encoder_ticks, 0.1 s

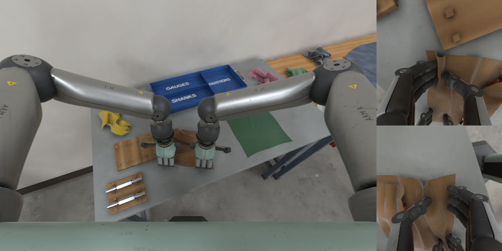R joints 86 19 -114 108 -68 -11 3, 414 -65 18, -1 -1 -100, -100 9 0, 31, tips 0 -24 145, 23 24 147, 0 24 147, -23 23 146. L joints 89 22 -117 109 -64 -9 -10, 421 85 17, -2 -1 -100, 100 -9 -2, 13, tips 0 15 143, 23 -15 145, 0 -16 145, -23 -16 145. Torso joints 821. Base. Head 0 54. Camera 127 0 678, 58 0 -81, 0 -100 0
3029,2265,754,3277,1280,1925,2080,31,0,-24,145,23,24,147,0,24,147,-23,23,146,3058,2293,714,3283,1324,1949,1931,13,0,15,143,23,-15,145,0,-16,145,-23,-16,145,821,0,0,2048,2048,2666

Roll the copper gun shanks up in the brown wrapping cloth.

3027,2264,752,3274,1280,1925,2078,0,0,-1,136,23,12,144,0,12,144,-23,11,143,3055,2292,711,3280,1327,1946,1930,25,0,22,145,23,-21,146,0,-20,146,-23,-21,146,821,0,0,2048,2046,2666
